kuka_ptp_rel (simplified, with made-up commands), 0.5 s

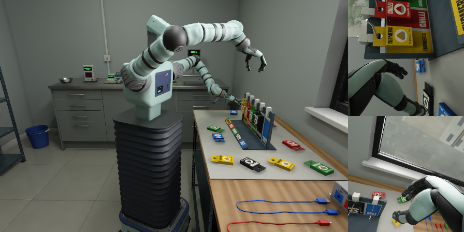R joints 123 45 -89 80 -103 70 -127, 566 12 431, 2 34 -94, 100 0 2, 34, tips 12 16 104, 18 63 105, 3 63 105. L joints 22 103 -58 121 2 -52 90, 417 514 108, 35 59 -73, -93 28 -21, 71, tips 12 3 104, 18 -81 105, 4 -81 105. Torso joints 301. Base. Camera 650 -1030 538, -41 85 -33, 90 43 0

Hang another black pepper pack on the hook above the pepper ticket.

R: PTP_REL {A1 0.03, A2 0.08, A3 0.01, A4 0.12, A5 -0.02, A6 0.00, A7 0.06}
L: PTP_REL {A1 14.11, A2 -7.69, A3 -3.69, A4 -24.00, A5 36.16, A6 15.71, A7 -27.82}
L: GRIP(70.9)
